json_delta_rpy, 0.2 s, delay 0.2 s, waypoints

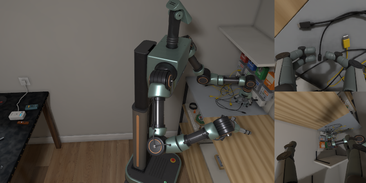R 476 -177 286, 30 76 -58, -93 36 0, 126, tips 0 -75 146, 12 74 147, -12 74 147. L 558 377 23, 2 10 -99, -98 21 0, 21, tips 0 20 130, 12 -19 131, -12 -18 131. Base. Camera 324 -1097 1096, -32 73 -60, 91 40 0

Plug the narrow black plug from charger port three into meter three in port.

{"right": {"position": {"x": -0.2, "y": 0.4, "z": 0.2}, "rotation": {"roll": -0.1, "pitch": 0.2, "yaw": -0.3}, "thumb": {"thumb_x": 0.0, "thumb_y": 0.1, "thumb_z": 0.0}, "index": {"index_x": 0.0, "index_y": -0.1, "index_z": 0.0}, "middle": {"middle_x": 0.0, "middle_y": -0.1, "middle_z": 0.0}}, "left": {"position": {"x": 0.8, "y": -1.8, "z": -16.0}, "grip": 0.18, "thumb": {"thumb_x": 0.0, "thumb_y": 1.6, "thumb_z": 0.2}, "index": {"index_x": 0.0, "index_y": 0.3, "index_z": -0.4}, "middle": {"middle_x": 0.0, "middle_y": 0.1, "middle_z": 0.1}}, "base": {"forward": -0.1, "left": 0.7, "turn_left": 0.0}}
